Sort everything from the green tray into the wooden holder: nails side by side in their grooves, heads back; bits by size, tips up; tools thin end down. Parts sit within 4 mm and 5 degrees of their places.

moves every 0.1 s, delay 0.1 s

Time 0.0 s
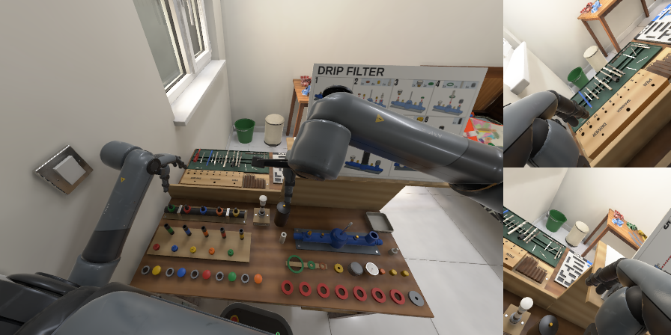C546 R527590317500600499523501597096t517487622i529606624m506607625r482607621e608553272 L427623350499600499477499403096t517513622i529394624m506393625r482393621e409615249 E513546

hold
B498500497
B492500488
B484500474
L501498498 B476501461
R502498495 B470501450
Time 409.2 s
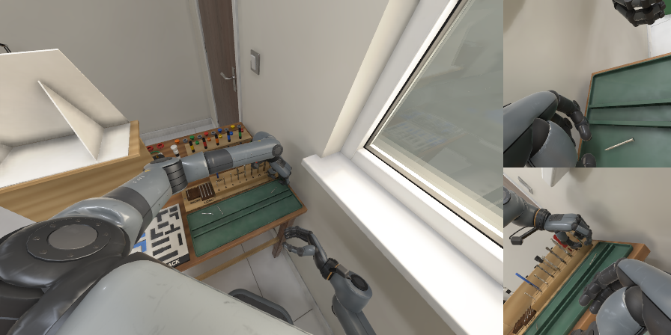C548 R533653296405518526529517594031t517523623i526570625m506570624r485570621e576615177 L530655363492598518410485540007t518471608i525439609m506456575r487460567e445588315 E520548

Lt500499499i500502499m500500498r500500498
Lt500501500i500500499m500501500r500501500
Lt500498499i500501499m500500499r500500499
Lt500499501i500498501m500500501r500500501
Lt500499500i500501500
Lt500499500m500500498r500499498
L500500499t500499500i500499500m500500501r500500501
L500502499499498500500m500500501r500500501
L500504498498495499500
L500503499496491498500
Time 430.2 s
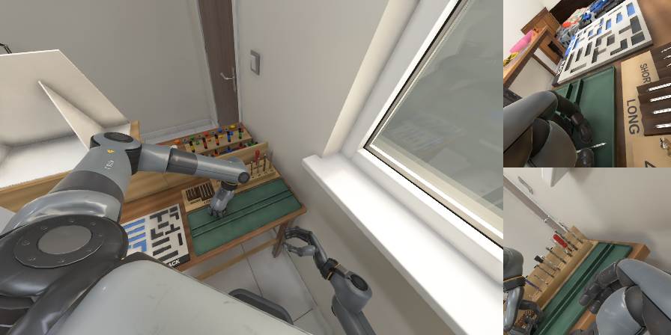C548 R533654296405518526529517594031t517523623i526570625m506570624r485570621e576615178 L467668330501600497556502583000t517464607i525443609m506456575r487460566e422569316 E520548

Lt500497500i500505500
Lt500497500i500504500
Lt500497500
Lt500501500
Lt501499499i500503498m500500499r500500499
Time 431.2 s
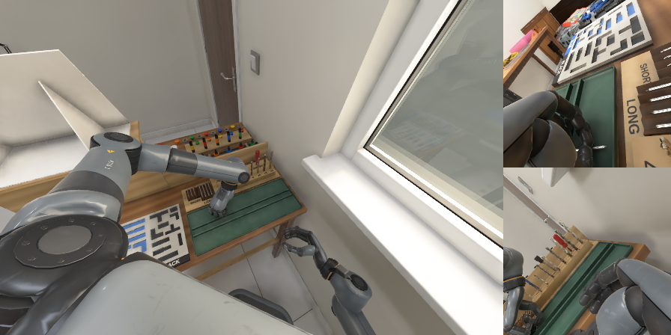C548 R533654296405518526529517594031t517523623i526570625m506570624r485570621e576615178 L467668330501600497556502583000t517461607i524449609m506456572r487460564e422569316 E520548

Lt501497499m500500497r500500497
hold
Lm500500497r500499498
hold
hold
L502496499m500499499r500499499
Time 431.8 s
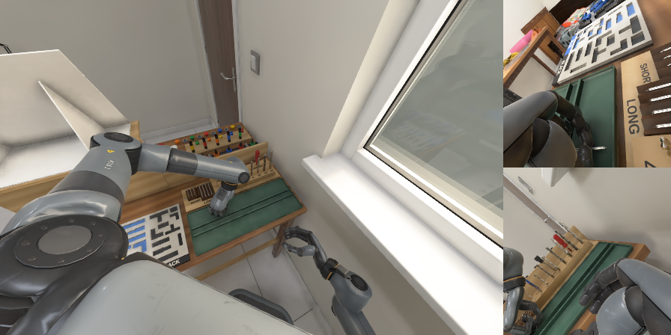C548 R533654296405518526529517594031t517523623i526570625m506570624r485570621e576615178 L467668330501600497556502583000t517461607i524449609m506456566r487459559e422569316 E520548

L503491498500499500500e499492502
L504486499502492500500
L503484499504483500500
L501485500507476500500
L498486501508472500500
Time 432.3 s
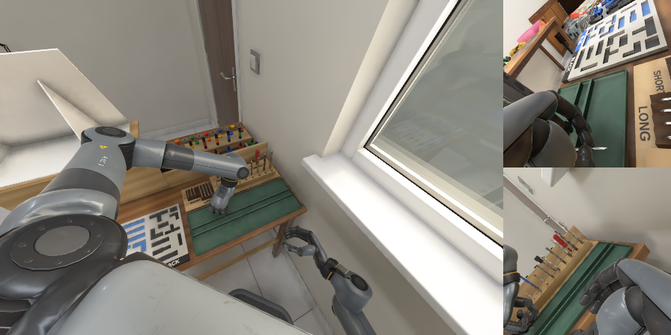C548 R533653296405517526529517594031t517523623i526570625m506570624r485570621e576615177 L469662330501600501545499589000t517461607i524449609m506455565r487458558e419565315 E520548

L497487503508470500500
L496489504509470499500
L496490504510470498500
L495491505509470498500e479482485
L494491506509471497500
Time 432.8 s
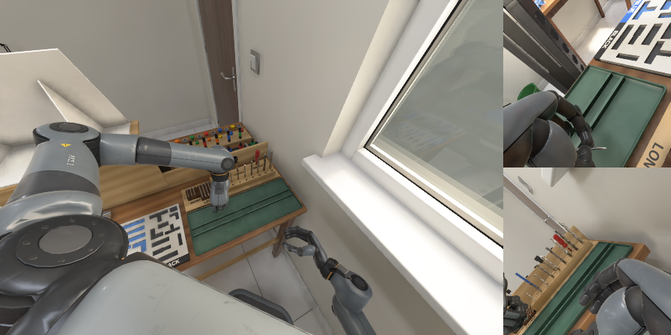C548 R533653296405517526529517594031t517523623i526570625m506570624r485570621e576615177 L467656332497598518491482598000t517461607i524449609m506455565r487458558e407558309 E520548

L493492506509471496500
L493494506508471496500
L492494507508471495500
L492494507507471495500
L492494507506471495500
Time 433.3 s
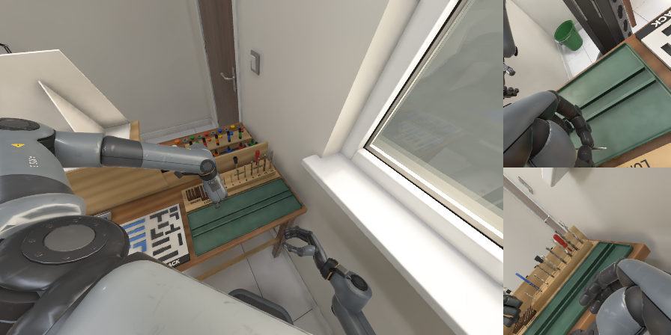C548 R533654296405517526529517594031t517523623i526570625m506570624r485570621e576615178 L464652336490595529445471578000t517461607i524449609m506455565r487458558e397550299 E520548

L492496508506472495500
L492496508505473495500
L492497507503474494500
L492498508503475494500
L491498508502476495500
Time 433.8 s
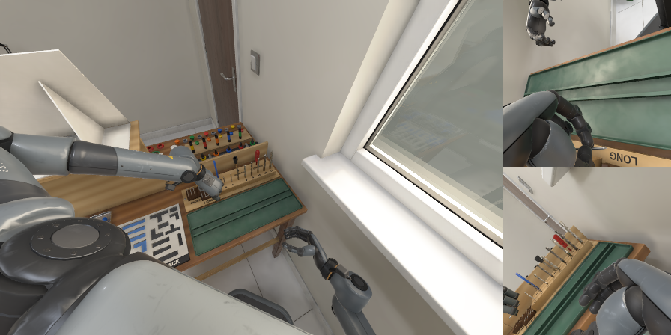C548 R533654296405517526529517594031t517523623i526570625m506570624r485570621e576615178 L459649340482593531411471535000t517461607i524449609m506455565r487458558e391544291 E520548

L492498507501477496500
L492499508500478496500
L491500508500478495500
L490500508499478496500
L491500508498478496500
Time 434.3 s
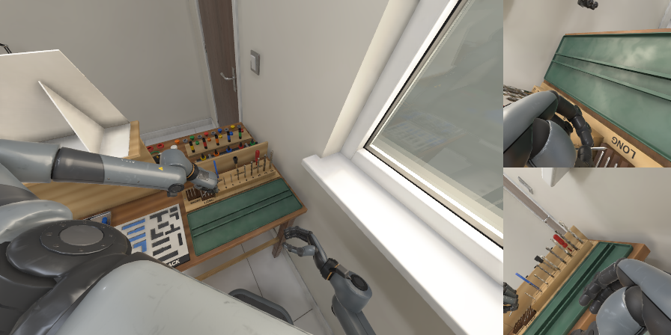C548 R533654296405518526529517594031t517523623i526570625m506570624r485570621e576615178 L453649345477595523403480488000t517461607i524449609m506455565r487458558e389542286 E520548

L490501510498477496500
L489503510497475496500
L488504510496474496500
L486505512495473496500
L484508512494473497500
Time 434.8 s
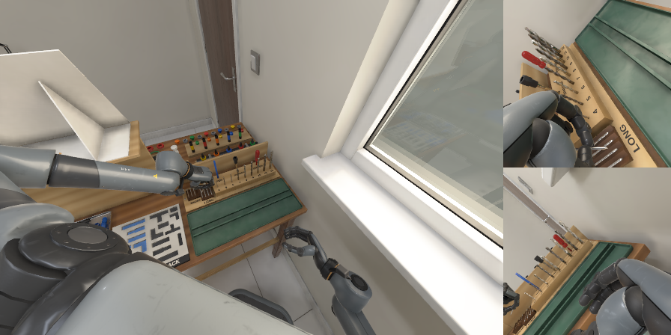C548 R533654296405518526529517594031t517523623i526570625m506570624r485570621e576615178 L448650349477597508417484447000t517461607i524449609m506455565r487458558e388544285 E520548

L483512512493474498500
L483516511496483499500e504509508
L483519509499493499500e503508506
L488516506e501508503
L492511502e500506501
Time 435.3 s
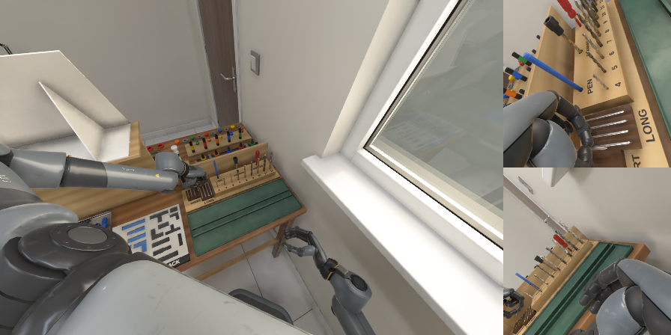C548 R533654296405518526529517594031t517523623i526570625m506570624r485570621e576615177 L439657355481598491440481422000t517461607i524449609m506455565r487458558e389548287 E520548

L497505500e500504500
hold
hold
hold
L500502500500499500500
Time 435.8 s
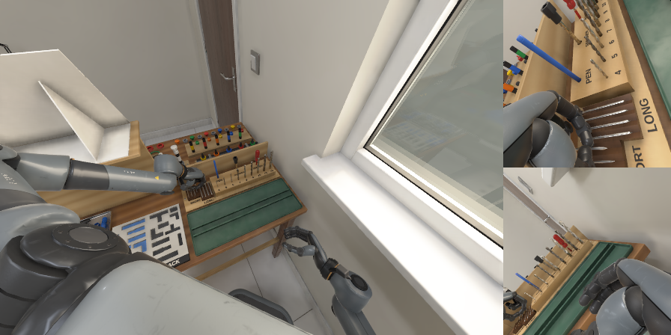C548 R533653296405517526529517594031t517523623i526570625m506570624r485570621e576615178 L437660355481598491440482422000t517461607i524449609m506455565r487458558e389550287 E520548

L500503500500497500500
L500503500500497500500
L501503500500498500500
L501501500
Lt501498500
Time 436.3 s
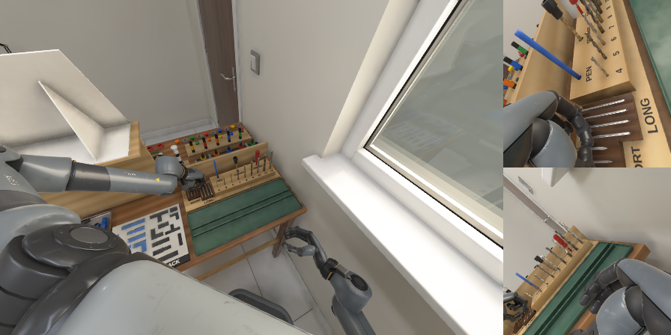C548 R533653296405518526529517594031t517523623i526570625m506570624r485570621e576615178 L437662355481598491443481420000t517461607i524449609m506455565r487458558e389552288 E520548

L500500500500505500500t500499500i500501499
L501500499500511500500t500501500i500499500
L501499500500514500500t500502500i500498500
L501500500500514500500t500503500i500498500
L500500500500508500500t500504500i500496500m500500501r500500501
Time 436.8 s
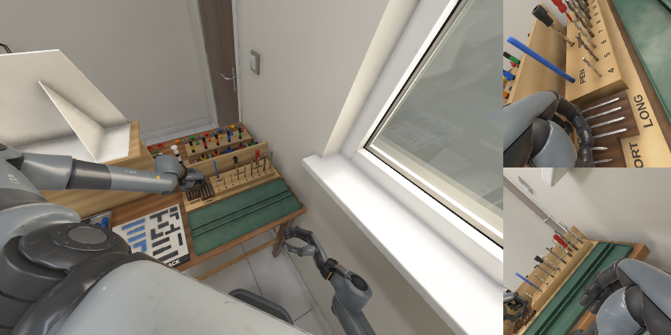C548 R533653296405518526529517594031t517523623i526570625m506570624r485570621e576615178 L437662355480598493433481428000t517462607i524448609m506455565r487458558e389551288 E520548

Lt500505500i501493500m500501505r500501504
Lt500503500m500500506r500501505
Lm500500506r500501505
L501499500t500501500i500498500m500500505r500501505
L505496498t500505500i500495500
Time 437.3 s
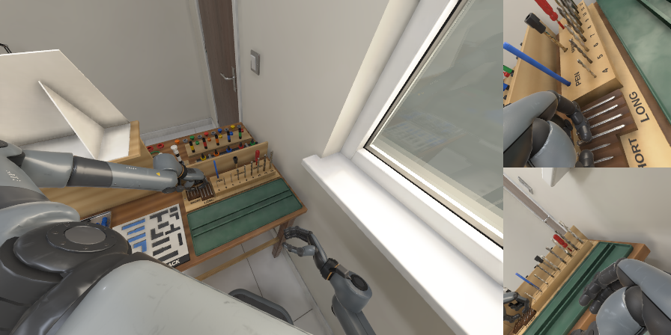C548 R533653296405518526529517594031t517523623i526570625m506570624r485570621e576615178 L437662355480598495428482433002t517467607i525441609m506456570r487459562e390550289 E520548

L508492496
L510487492502499501500m500500501
L510484490504498501500
L509481488506496500500
L506479487507495500500
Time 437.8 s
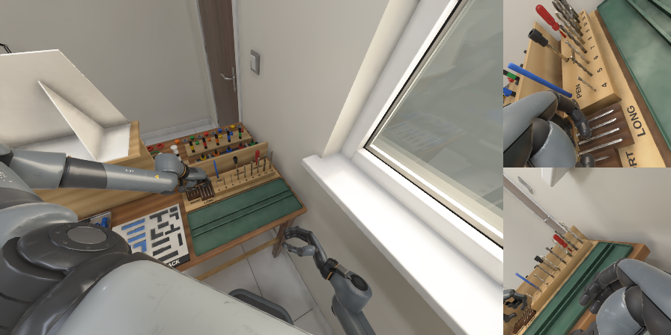C548 R533654296405517526529517594031t517523623i526570625m506570624r485570621e576615177 L441656352479598497429483432009t517471607i525436609m506456575r487460566e388547287 E520548

L504479486508494501500
L503479486510494501500
L501479485511493501500
L499478485510493501500
L499478486510493502500
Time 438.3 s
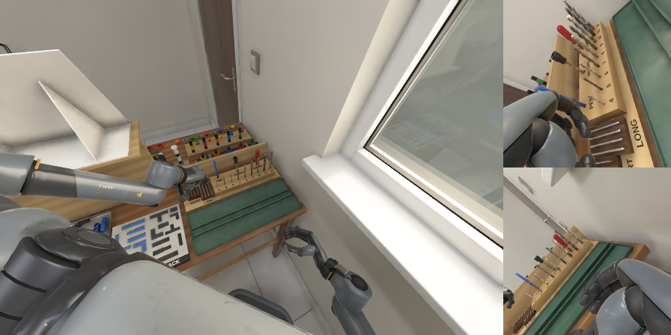C548 R533653296405517526529517594031t517523623i526570625m506570624r485570621e576615178 L443645345477597512438494422009t517471607i526436609m506456575r487460566e386538279 E520548

L500480487509494502500
L501485491506496501500
L500491495504498501500
L500496498
L500499499
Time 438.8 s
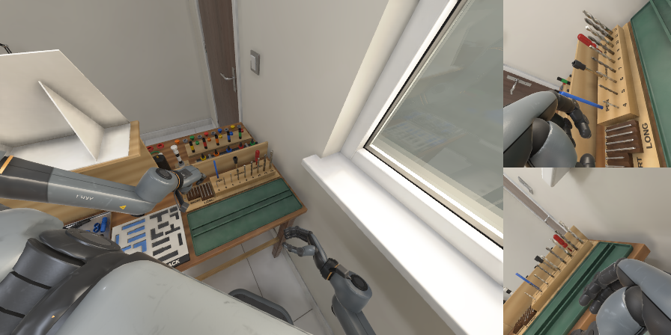C548 R533653296405517526529517594031t517523623i526570625m506570624r485570621e576615178 L443635340472593523445504417009t517471607i526436609m506456575r487460566e388529276 E520548

hold
hold
hold
hold
hold
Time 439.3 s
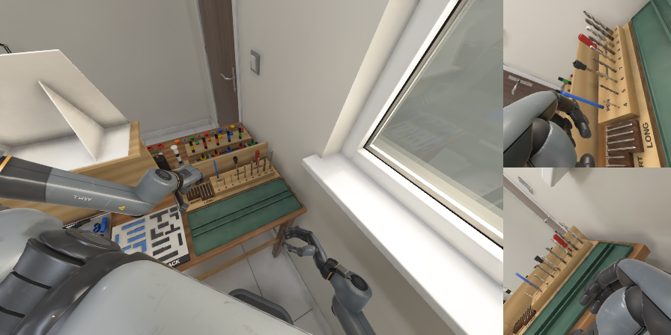C548 R533653296405518526529517594031t517523623i526570625m506570624r485570621e576615178 L443635340472593523445504417009t517471607i526436609m506456575r487460566e388528275 E520548

hold
hold
hold
hold
hold
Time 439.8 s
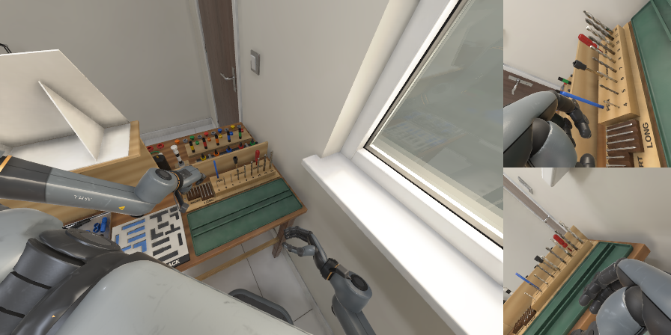C548 R533653296405518526529517594031t517523623i526570625m506570624r485570621e576615178 L443635340472593523445504417009t517471607i526436609m506456575r487460566e388528275 E520548

done
